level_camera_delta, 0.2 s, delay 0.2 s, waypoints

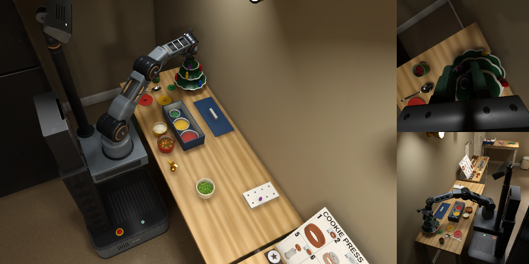R 2 1182 1490, -7 85 52, 99 1 13, 28. Base. Camera 1397, 5 79 61, 100 -6 0

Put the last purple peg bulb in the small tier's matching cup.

R504457470 B500500500
